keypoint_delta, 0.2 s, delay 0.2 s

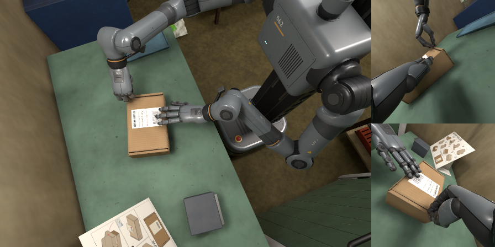R -221 760 355, -1 100 4, 2 4 -100, 0, tips 15 41 122, 24 51 124, 6 51 125, -13 51 121. L -18 821 275, -28 96 1, 96 28 -2, 30, tips 58 -103 74, 34 -144 94, 6 -155 99, -22 -145 96. Base. Camera 1657, -1 96 29, 100 1 0

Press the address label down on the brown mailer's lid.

R499510501500499502500499502t499502499i500501501m500500500r500501500 L448475495514499501521508501i500502503m500504504r500502502 B500500500
